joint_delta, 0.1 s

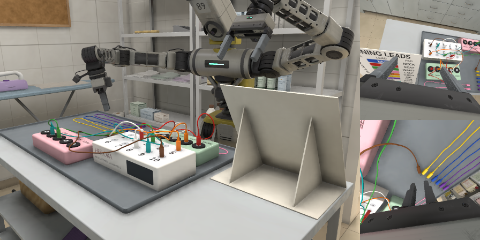R joints 97 47 -91 76 -75 98 75, 496 -279 127, -14 14 -98, -71 -70 0, 21. L joints 122 62 -87 99 -85 84 25, 503 283 339, 60 -16 -79, -26 -97 0, 110. Torso joints 373. Base. Camera 1294 659 388, -78 -57 -26, -58 81 -2

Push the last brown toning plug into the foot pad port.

R464490506447535500459500 L500499500500500500500500 B500500500
